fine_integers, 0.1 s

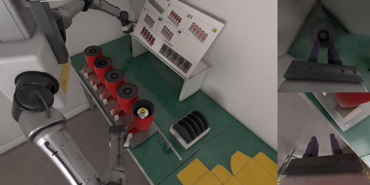R 280 -240 801, 0 0 -100, 99 -15 0, 36. L 483 673 881, 36 -14 -92, -57 -81 -10, 28. Base. Camera 309 -595 1691, 12 62 -78, 98 -18 0
27998,-23993,80109,23821,20442,3,3626,48254,67335,88105,29044,-9548,6145,2792,0,0,0

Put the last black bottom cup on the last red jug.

28004,-23965,80112,23824,20448,6,3626,48579,67521,85524,29504,-6113,6258,2792,2,1,-1
